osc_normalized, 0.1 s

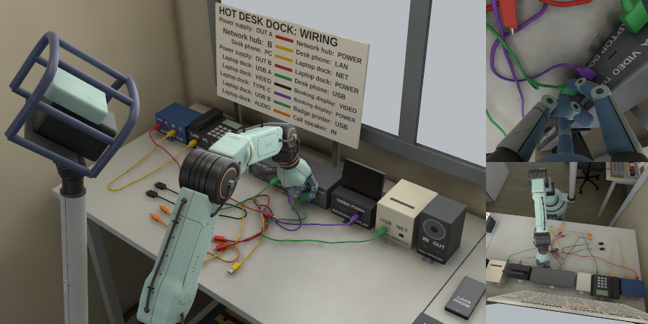R 629 87 45, 31 -7 -95, 95 3 31, 21, tips 0 29 102, 12 1 146, -15 2 147. Base. Camera -501 -759 1179, 59 56 -58, 65 -76 -7

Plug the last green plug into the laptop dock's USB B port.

[0.002, 0.006, -0.001, 0.001, -0.002, -0.030, 0.91, 0.000, 0.000, 0.000, 0.000, 0.000, 0.000, 0.000, 0.000, 0.000, 0.000, 0.000, 0.000]
